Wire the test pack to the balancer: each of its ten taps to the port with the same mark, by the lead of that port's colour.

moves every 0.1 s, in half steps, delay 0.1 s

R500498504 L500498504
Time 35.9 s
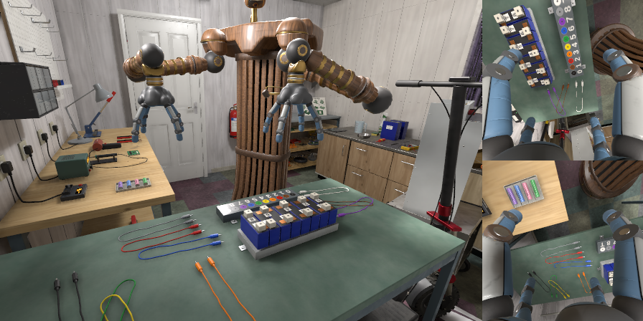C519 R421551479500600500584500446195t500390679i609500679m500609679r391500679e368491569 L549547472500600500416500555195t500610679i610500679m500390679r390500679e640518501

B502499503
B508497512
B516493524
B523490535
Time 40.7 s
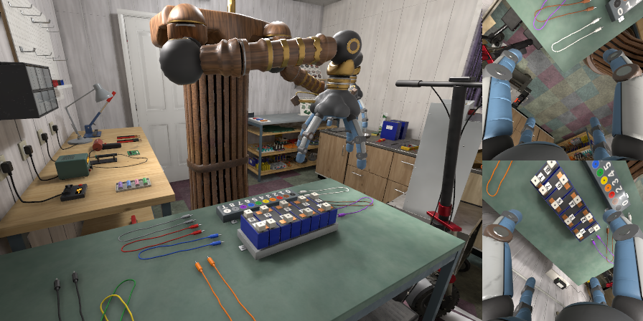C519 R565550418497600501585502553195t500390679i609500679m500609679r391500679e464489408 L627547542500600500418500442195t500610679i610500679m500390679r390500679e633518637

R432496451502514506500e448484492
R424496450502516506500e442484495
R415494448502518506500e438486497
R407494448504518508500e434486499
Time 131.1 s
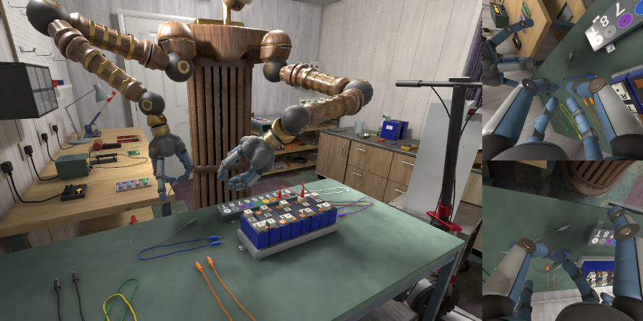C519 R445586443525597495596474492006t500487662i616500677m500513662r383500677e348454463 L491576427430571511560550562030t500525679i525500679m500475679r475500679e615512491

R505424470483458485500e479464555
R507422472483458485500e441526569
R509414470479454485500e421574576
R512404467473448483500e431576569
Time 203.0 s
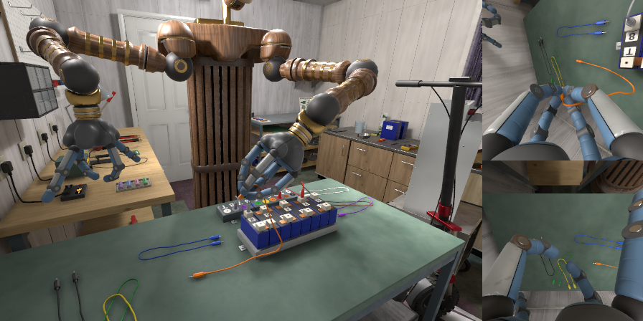C519 R401569405500600500595500470024t500478663i646500658m500522663r355500658e335464479 L508569388433570477525550583007t500513679i513500679m500486679r487500679e613494487

L535534514t497483489
L520518509t497483489i481503489m498519489r526502483
Lt497483489
Lt497483489i482503489
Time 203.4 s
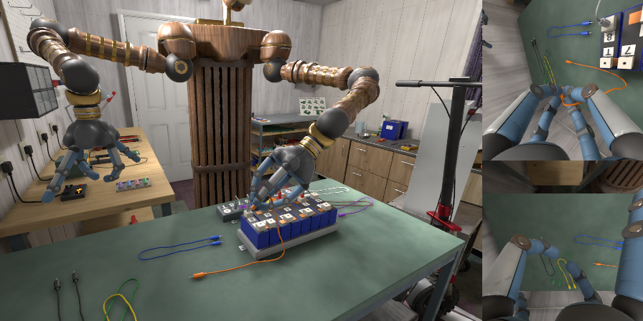C519 R401569405500600500595500470024t500478663i646500658m500522663r355500658e334465479 L515576390433570477525550583007t500512678i513500679m500486679r487500679e618500491

Lt497485490i484503490m498517490r524502484
Lt497485490
R514504497500504500500 Lt497484490
R532514491500512500500 Lt497484491r524502485
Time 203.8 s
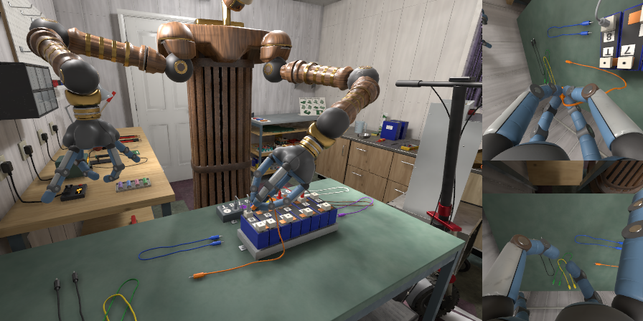C519 R401570405500600500595500469024t500478663i646500658m500522663r355500658e335465479 L515576390433571477525550583007t500513678i513500679m500486679r487500679e618500491

R553526481500522502500 Lt497484491
R573538473498530502500e542526424 Lt497484491
R588546466498534500500e554532413 Lt497484490
R596548463498538500500 Lt497484490
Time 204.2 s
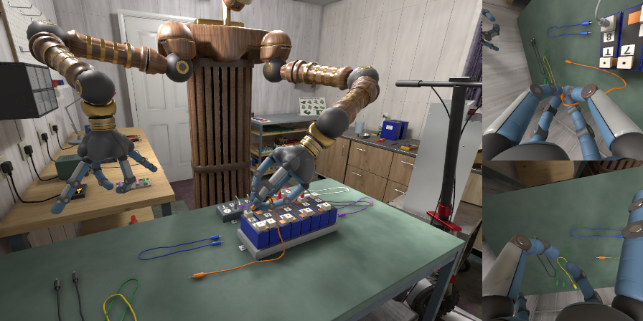C519 R415577400500600500588501452024t500478663i646500658m500522663r355500658e341469468 L515576390433571477525550583007t500513679i513500679m500486679r487500679e618500491

R598550463498540500500 Lt497484490
R600552463498540500500 Lt497484490
R600552463498540500500e582548418 Lt497484490
R600552461498540500500e587550424 Lt497484490
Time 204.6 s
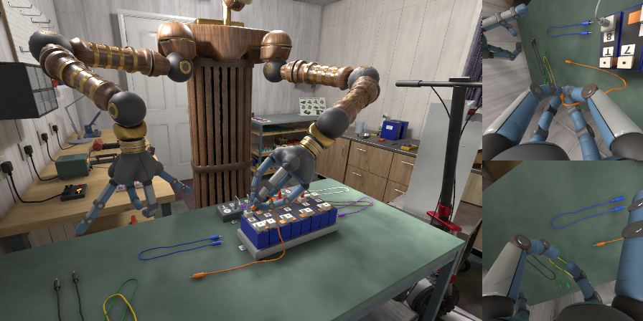C519 R437589392499600501569501427024t500478663i646500658m500522663r355500658e355479450 L515576390433571477525550583007t500513679i513500678m500486679r487500679e618500491

R600550461498540498500e587554432 Lt497484490
R598550463498540498500e589554440 Lt497484490
R590546466498536500500e588550448 L500498504t497484490
R577540472498530500500e576544460 Lt497484490
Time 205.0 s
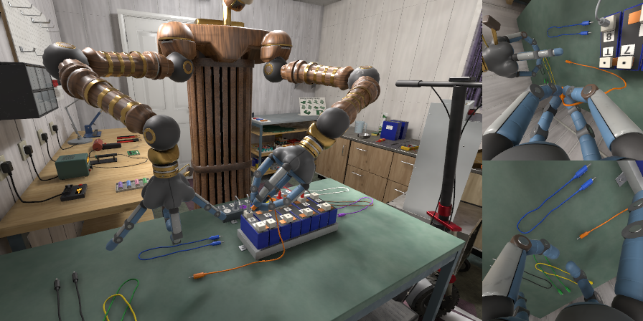C519 R459601383499600501543501410024t500478663i646500658m500522663r355500658e374489435 L515576390433571477525550583007t500513679i513500678m500486679r487500679e618499491

R557528479496522498500 Lt497484490
R537516486496516498500 Lt497484490
R518508495 Lt497484490
Lt497484490i484502491
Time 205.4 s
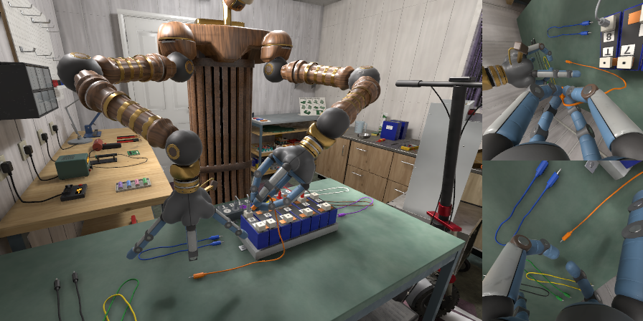C519 R470607379500600500528500404024t500478663i646500658m500522663r355500658e387496429 L515576390433571477525550583007t500513679i513500678m500486679r487500679e618499491

R500498502 Lt497484490
R500498502500500500500 Lt497484490
Lt497485490
Lt497485490
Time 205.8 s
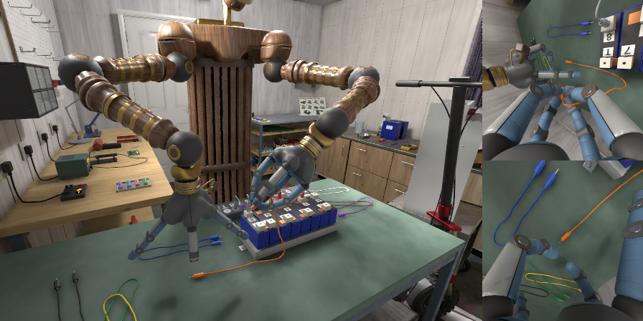C519 R470607378500600500528500404024t500478663i646500658m500522663r355500658e387497429 L515576390433571477525550583007t500512678i514500679m500486679r487500679e618499491

R502518504 Lt497485490
R504546504 Lt497484491
R504564504e522542497 Lt497484491
R504566504e524540497 Lt497485491
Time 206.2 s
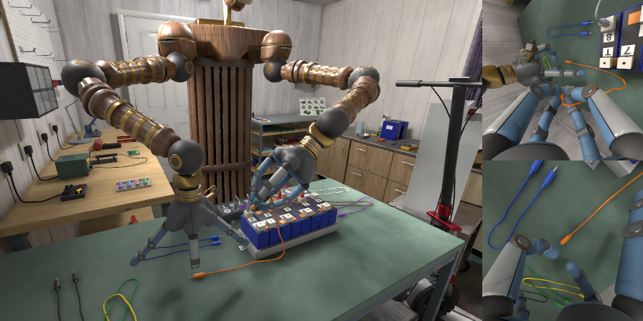C519 R471614379500600500528500404024t500478663i646500658m500522663r355500658e389500429 L515576390433571477525550583007t500513678i514500679m500486679r487500679e618499491

R502558504e520540499 Lt497484490
R502548504e518536499 Lt497484490
R500536504 Lt497484490
R500524504 Lt497485490
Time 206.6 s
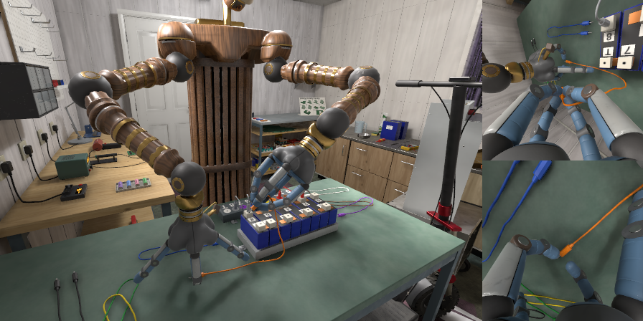C519 R471627379500600501528501404024t500478663i646500658m500522663r355500658e392508429 L515576390433571477525550583007t500512678i514500679m500486679r487500679e618499491

R502518502 Lt497485490
R502516502 Lt497485490i484503490
R502508502 Lt497485491r524501485
R500500502 Lt497485491
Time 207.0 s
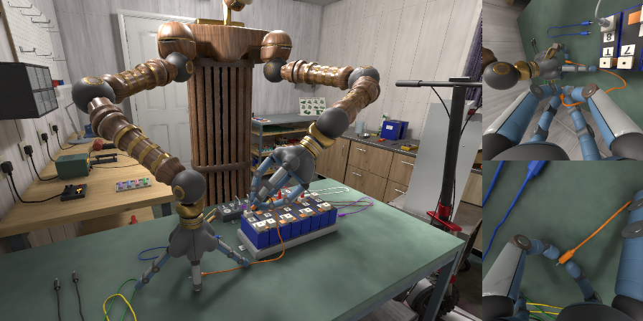C519 R471632379500600500528500404024t500478663i646500658m500522663r355500658e393512429 L515576390433571477525550583007t500513678i513500679m500486679r487500679e618499491

Lt497485491
Rm499500500 Lt497485491i484503491
Lt497485491
Lt497485491
Lt497485491
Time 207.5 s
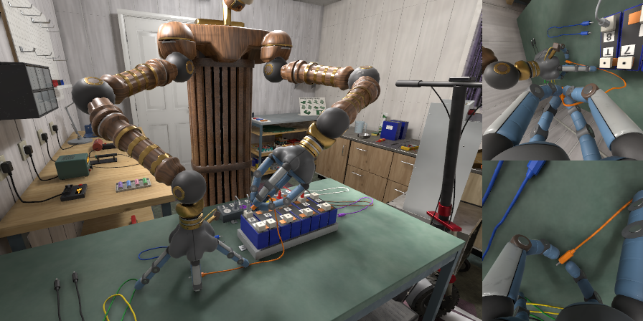C519 R471632379500600500528500404024t500478663i646500658m500522663r355500658e393512429 L515576390433571477525550583007t500513678i514500679m500486679r487500679e618499491

Lt497485491
R500498502 Lt497485491
Lt497485491
Lt497485491
Lt497485491
R502498502500498500500t500504500m500497500 Lt497485491
Rm500495500 Lt497485491
R502498504500496500500t500505500 Lt497485491
Rt500505500m500495500 Lt497485491r524502485
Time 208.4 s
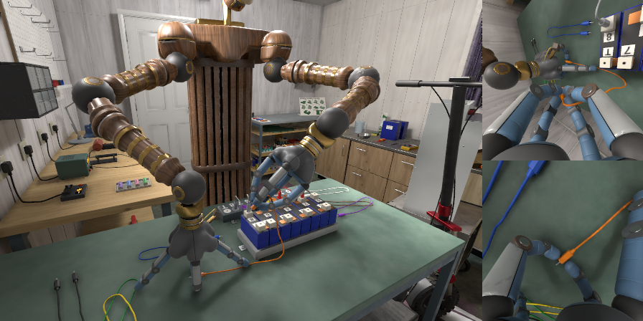C519 R471632379500600500529500404019t500481663i646500658m500519663r355500658e393512429 L515576390433571477525550583007t500513678i514500679m500486679r487500679e618499491

Rt500505500m500495500 Lt497485491
Rt500505500 Lt497485491
Rt500501500m501500500 Lt497485491
R500498502t500504497i498500501m500493495r501500501 Lt497485491
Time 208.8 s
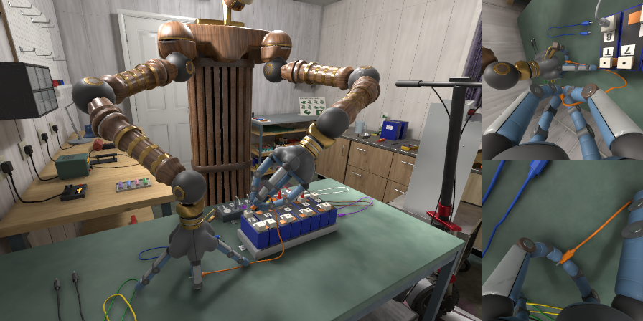C519 R471632379500600500531500405009t500486663i646500658m500515663r355500658e393512429 L515576390433571477525550583007t500513678i514500679m500486679r487500679e618499491

Rt500508494i495500505m500487491r505500504 Lt497485491
Rt500511492i492500507m500483488r509500507 Lt497485491
Ri492500506r509500507 Lt497485491
Ri492500506r508500506 Lt497485491
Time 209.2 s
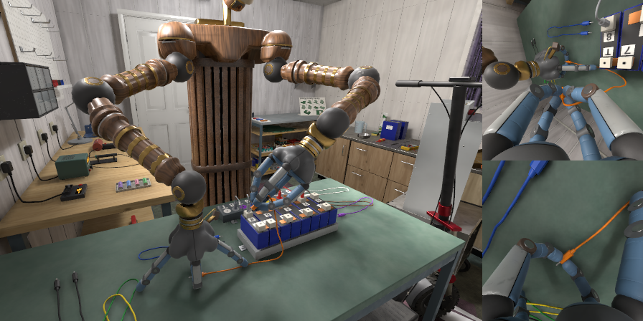C519 R471632379500600500531500405006t500487662i643500660m500513662r360500662e393512429 L515576390433571477525550583007t500513678i514500679m500486679r487500679e618499491

Ri492500506r508500506 Lt497485491
Ri492500506r508500506 Lt497485491
Rr508500505 Lt497485491
R500494504i492500506r508500505 L504496504502498500500t497485491
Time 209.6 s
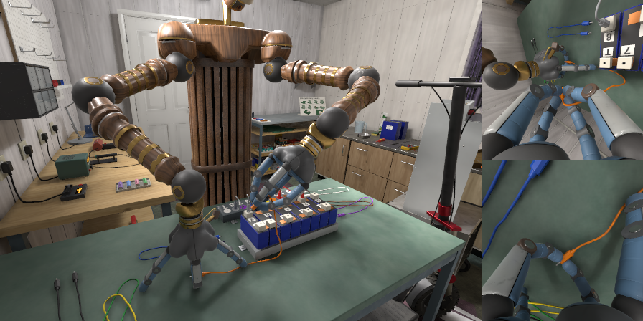C519 R471631379500600500531500405006t500488662i639500663m500513662r365500666e393512429 L515576390433571477525550583007t500513678i514500679m500486679r487500679e618499491

R500472504 L511490512510492498500t497485491
R500448504i492500506r508500505e496472496 L521482519518484493500t497485491
R500426508500500496500i492500505r508500505e484460499 L531472527526474491500t497483490i481503489m498519488r526502483
R501414514502500492500i492500505r508500505e470456505 L538468534532468491500t497482488i479503486m498522486r528502481
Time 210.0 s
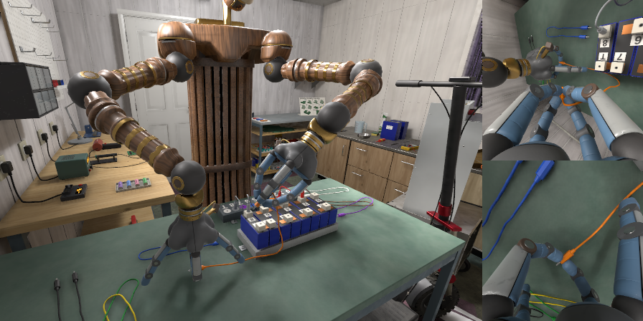C519 R471623379500600500531500405006t500488662i631500669m500513662r373500672e391508429 L518574393437575479518541589007t500513678i514500679m500486679r487500679e618494491

R503400520505500484500e457462514 L540466538533464488500t497480487i476502485m498525484r531501479
R503388522507498480500i494500503r503500501e449464520 L542466536535460486500t497480487i476502484r531501478
R501384528509498478500e443466527 L542468536535458484500t497480487r529501480
R504386534509500476500e443476531 L542474538531458485500t497480487
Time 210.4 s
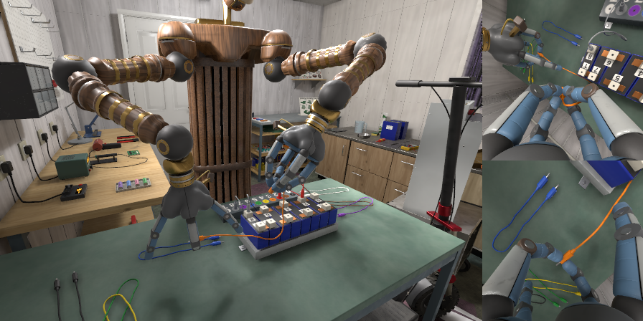C519 R472601383513599503531499405006t500488662i623500674m500513662r380500676e380497433 L528567401450585483492516598006t500512678i513500678m500486679r487500679e619472493

R506386538509500476500i496500502r503500501e445476533 L546478538529456485500t497480487
R506392548509498478500e449480532 L550482540529454485500t497481487e494458510
R509400562507498478500i496500502r504500501e450490536 L550488542527454485500t497481487e513492515
R514410575507498476500e448498540 L552494542523454483500t497480487e517504513
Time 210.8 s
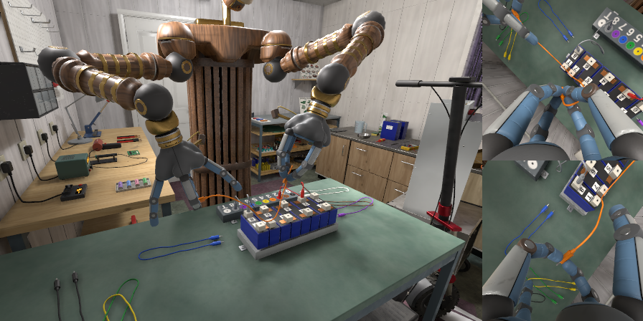C519 R473577393529595509532499405006t500488662i619500676m500513662r383500676e367490440 L538564409465593488459496591006t500512678i513500678m500486679r487500679e616454496

R516430591509498474500e446514547 L548500540521452481500t497481488e510504508
R517450605509498474500e446530551 L544504538519452481500t497481488e506504504
R517472613509498476500e448542552 L542512538517452481500t497481488e504508500
R518484617509498476500e452550554 L542520538517452481500t497480488e504514498
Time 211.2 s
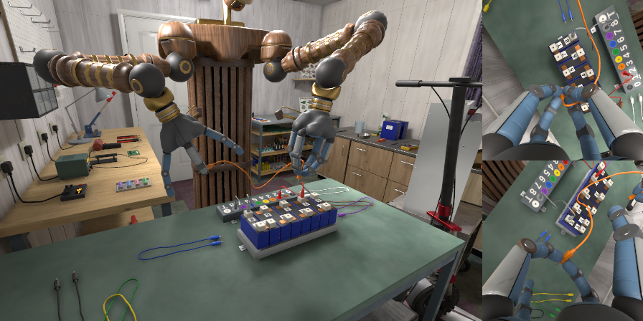C519 R476563413546588514532498405006t500488662i617500677m500513662r385500677e353491451 L549564418481598493428491569006t500512678i513500678m500486679r487500679e619453500

R520492619509498476500e457556558 L542530534515450479500t497480487e504524494
R519494617509498476500i498500500e461558560 L536540532511452479500t497480487e497526486
R519494609507498478500e467556558 L529548525507464484500t497481487
R516494595507500480500e476552551 L521552519503476488500t497481487
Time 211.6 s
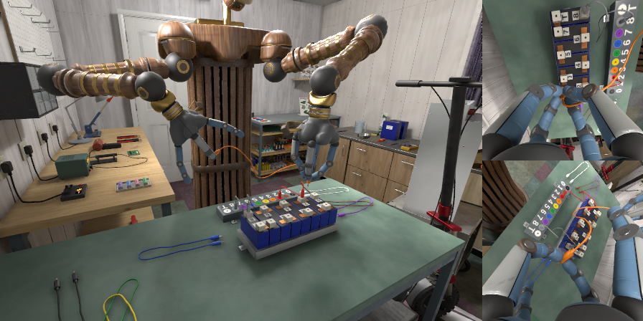C519 R480561439560578519533498406006t500488662i616500677m500513662r385500677e342501465 L557572425496600499408497538006t500512678i513500678m500486679r487500679e621456499

R513496573505500486500 L511550512502488494500t497481488
R508496548504498490500 L502540506t497481488
R505498524 L502522502t497484490i481503488m498520487r525502484
Lt497486492i485503491m498517490r522502487
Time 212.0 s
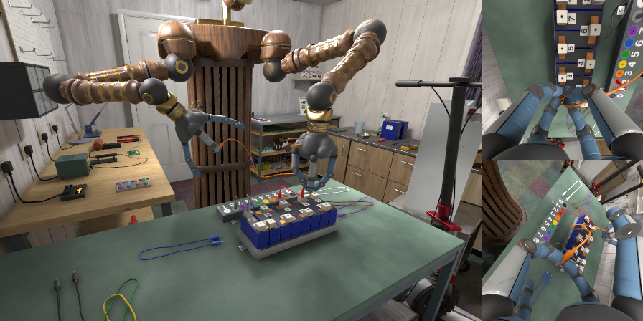C519 R482560452567571521533497406006t500488662i615500677m500513662r385500677e337509474 L559582427500600500405500531006t500512678i513500678m500486679r487500679e619460496

R502500504 Lt497485491r522501486
Lt497485491r524501484
Lt497485491
L502498502t497485491
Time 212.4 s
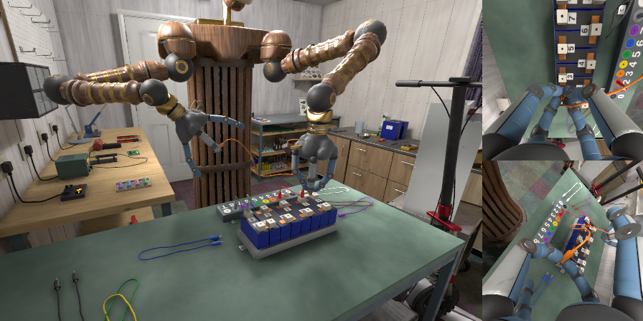C519 R482560453567571522533498406006t500488662i615500677m500513662r385500677e337509475 L559582427500600500405500531007t500513678i513500678m500486679r487500679e619461496

Lt497485491r524501485
Lt497485491
L500498502t497485491
Lt497485491
Lt497485491
Lt497485491
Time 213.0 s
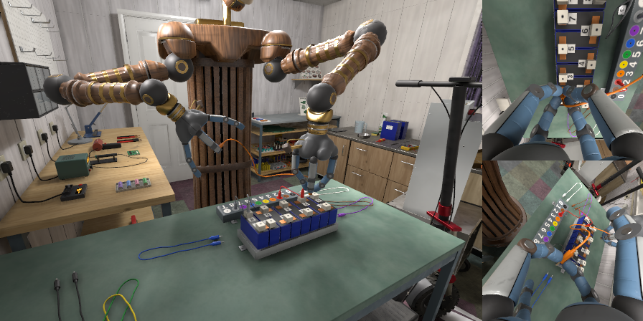C519 R482560453567571522533498406006t500488662i615500677m500513662r385500677e337509475 L559582427500600500405500531007t500513678i514500678m500486679r487500679e619461496

Lt497485491
L502510502t497485491
L502524502t497485491
L500532504t497485491
L500534504498498500500t497485491e496520490
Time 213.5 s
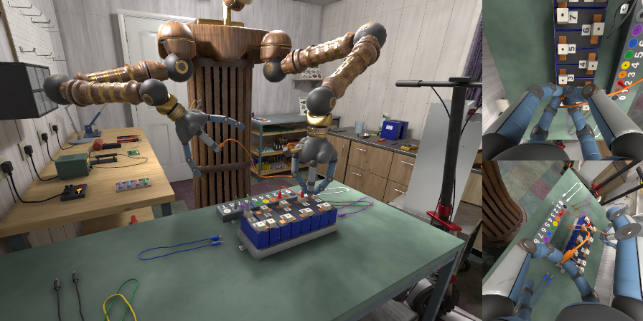C519 R482560453567571522533498406006t500488662i615500677m500513662r385500677e337509475 L559586427500600500405500531007t500513678i514500678m500486679r487500679e619463495

L500532504t497485491e496520490
L500524502t497485491e498522492
L502518502t497485491e498516494
L502512504t497485491e496510494
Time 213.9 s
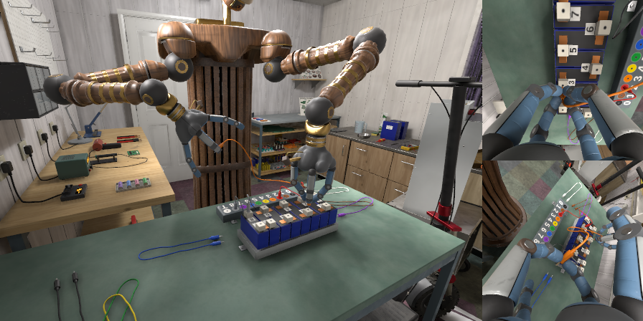C519 R482560453567571522533498406006t500488662i615500677m500513662r385500677e337509475 L559592427500600500405500530007t500513678i514500678m500486679r487500679e618467494

L502510504t497485491
L500508502t497485491
L502508502t497483490i482503489m498519489r526501483
Lt497482489i479503487m498522487r528501481
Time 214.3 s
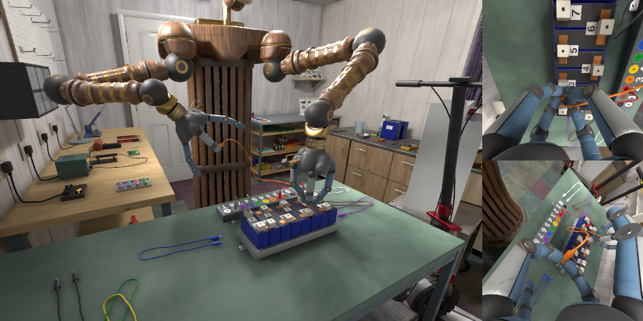C519 R482560453567571522533498406006t500488662i615500677m500513662r385500677e337509475 L559594427500600500405500530007t500513678i513500678m500486679r487500679e618468493

Lt497480487i476502485m498524484r530501479
Lt497480487m498525484r529501480
L502508504t497480487
L502510504t497481487
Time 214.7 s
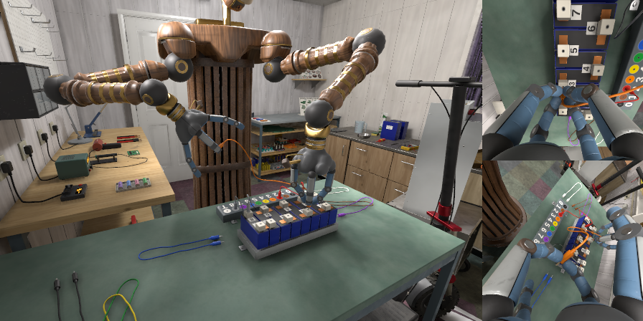C519 R482560453567571522533498406006t500488662i615500677m500513662r385500677e337509474 L559594427500600500405500530006t500512678i513500678m500486679r487500679e618468493

L502512504t497481487
L502514504t497481488
Lt497481488
Lt497481488
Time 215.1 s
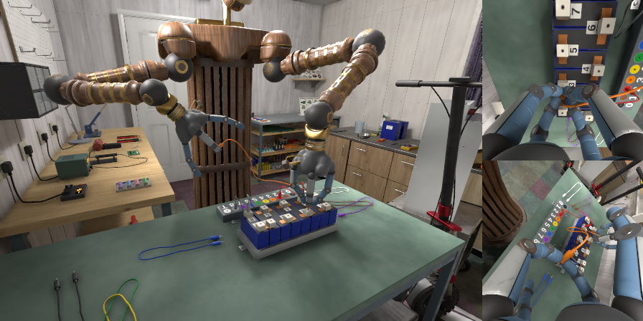C519 R482560453567571522533498406006t500488662i615500677m500513662r385500677e337510474 L559595427500600500405500530006t500512678i513500678m500486679r487500679e618469493

Lt497481487
Lt497481487
Lt497481487
L500504502t497481488i476503484
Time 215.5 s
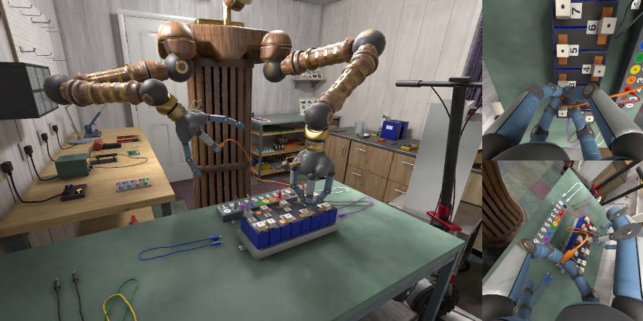C519 R482560453567571522533498406006t500488662i615500677m500513662r385500677e337509475 L559596427500600500405500530006t500512678i513500678m500486679r487500679e618469493

L500510504t497481488
L500516504t497481488
L500522504t497481488
L502528502t500482489i474500482m500527482r529500481
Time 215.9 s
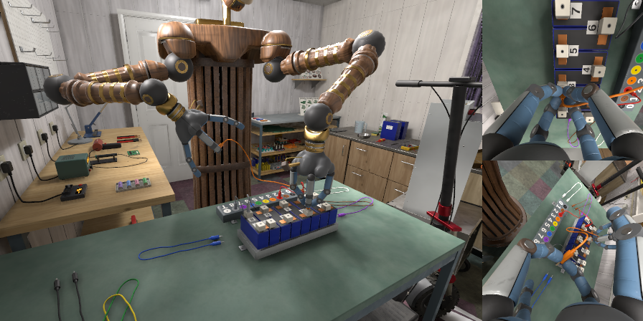C519 R482560453567571522533498406006t500488662i615500677m500513662r385500677e337509474 L559596427500600500405501530006t500512678i513500678m500487678r487500679e618470493

L502532502
L500528504
hold
hold
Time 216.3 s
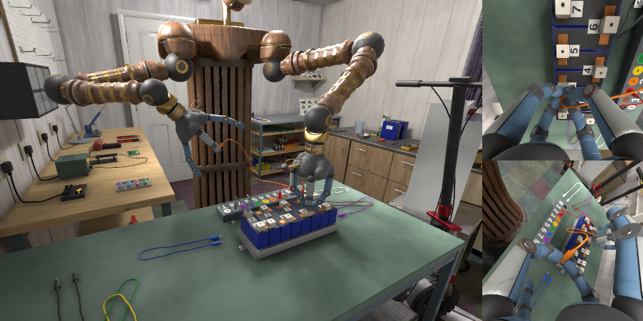C519 R482560453567571522533498406006t500488662i615500677m500513662r385500677e337509474 L559598427501600499405501530006t500512678i513499678m500486678r487500679e618471492

L500516504e498510496
L500508504e498502498
L500504504e498502498
L500500504e500502500
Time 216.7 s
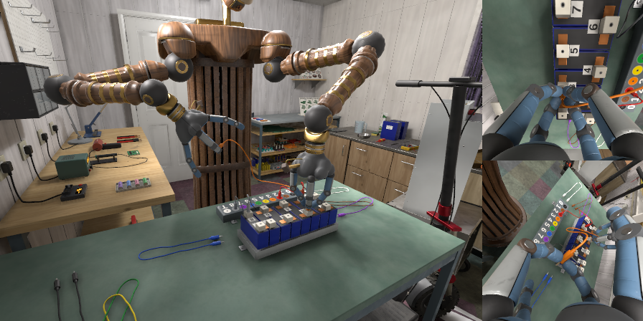C519 R482560453567571522533498406006t500488662i615500677m500513662r385500677e337510474 L559597427500600500405500530006t500512678i513499678m500487678r487500679e618471492

L500498504e500500500
L500496504
hold
Lt500487492i481500488m500520487r522500486
Lt500485492i479501487m500522486r524500485
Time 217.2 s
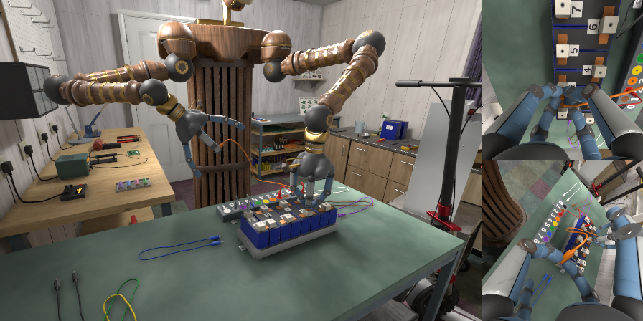C519 R482560453567571522533498406006t500488662i615500677m500513662r385500677e337510475 L559597427500600500405500530007t500513678i513499678m500486679r487500679e618470493

Lt500483490i476501484m500525484r526500483
Lt500487492i480500488m500520488r521500487
L500500502t500496497i493500496m500507496r508500496
L500504502t500501500i501500500m500499500r499500500
Lt500502500i501500500m500499500r499500500
L500502504t500502500i502500500m500498500r498500500
L502486504t500502499i502500499m500498499r498500499
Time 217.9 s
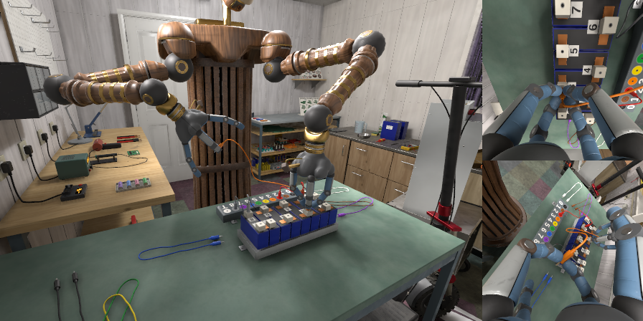C519 R482560453567571522533498406006t500488662i615500677m500513662r385500677e337509475 L559597427500600500405500530010t500514679i515499679m500484679r485500680e618470492

L502466502t500506500i506500500m500495499r493500499
L502458502t500509500i510501500m500491499r490500499
L500456504t500508501i508501501m500493500r492500500e500476506
L500442504e500464510
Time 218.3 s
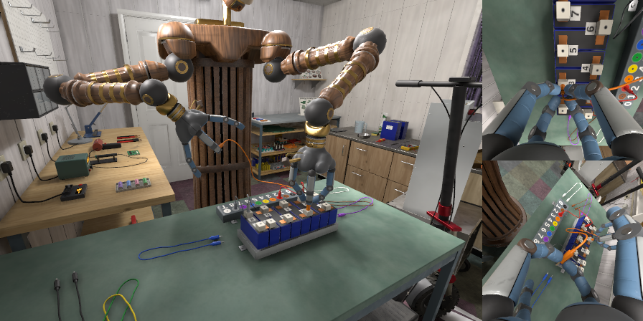C519 R482560453567571522533498406006t500488662i615500677m500513662r385500677e337510475 L559592427500600499405500530020t500520678i520499678m501480678r480500678e619467494

L498424504500502502500e503456516
L491426512498512506500
L479436523496526510500
L466458536493542516500
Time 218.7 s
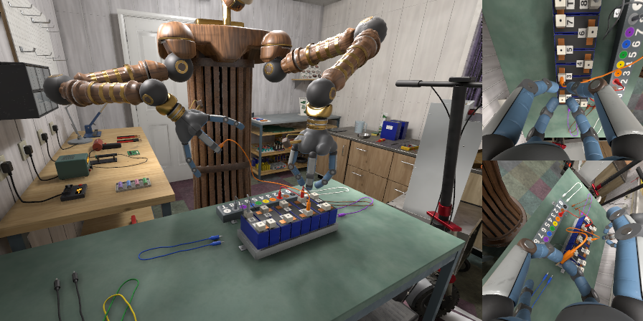C519 R482560453567571522533498406006t500488662i615500677m500513662r385500677e337509475 L558577428498600499406499534029t500524679i524500679m501476678r476500679e620457498

L456478544489554523500e544520538
L450486548485558525500e546530540
L448486546481560523500e546538540
L448488546479558523500e546548540
